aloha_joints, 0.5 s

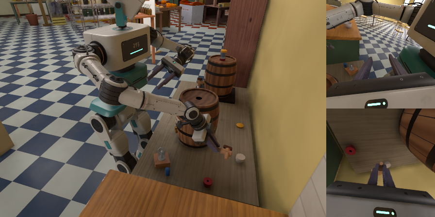R joints 85 27 -110 72 -93 35 -136, 648 -89 139, 41 35 -84, -16 94 31, 15. L joints 47 50 -54 131 114 -53 -21, 267 -25 348, -25 -89 -38, -92 10 39, 62. Torso joints 356. Base. Camera 799 -785 787, -45 71 -54, 85 53 -1
[0.826, 0.878, -0.950, 2.284, 1.990, -0.919, -0.368, 0.48, 1.488, 0.465, -1.920, 1.261, -1.615, 0.616, -2.375, 0.12, 0.356, 0.000, 0.000, 0.000]

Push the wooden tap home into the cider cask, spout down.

[0.827, 0.878, -0.951, 2.285, 1.988, -0.919, -0.366, 0.48, 1.517, 0.677, -1.694, 1.375, -1.094, 1.042, -2.657, 0.08, 0.356, 0.000, 0.000, 0.000]
